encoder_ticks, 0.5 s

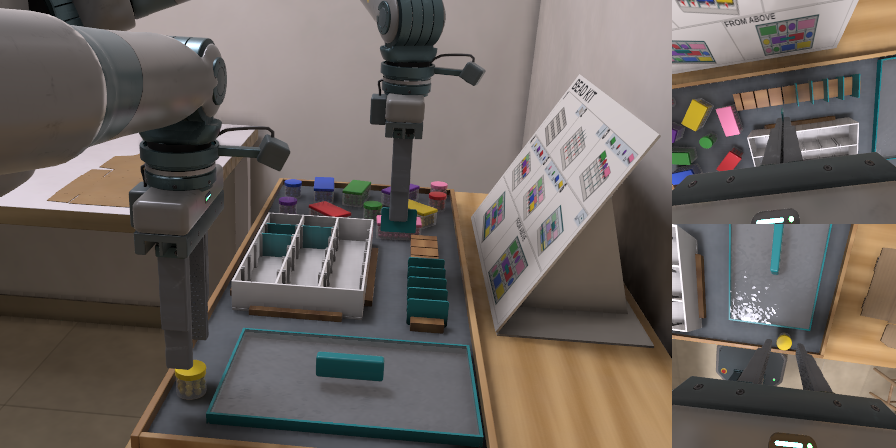R joints 99 45 -101 136 -89 82 -93, 431 -185 857, 0 0 -100, 5 -100 0, 45. L joints 113 31 -119 101 -74 71 -115, 613 166 888, 1 0 -100, 5 -100 0, 1. Torso joints 602. Camera 658 -803 1228, -13 93 -35, 99 15 4
3171,2559,903,3590,1034,2984,994,45,3330,2400,697,3195,1208,2853,743,1,602

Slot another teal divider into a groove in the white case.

3171,2559,903,3589,1034,2984,993,45,3353,2437,682,3339,1175,2826,847,0,602
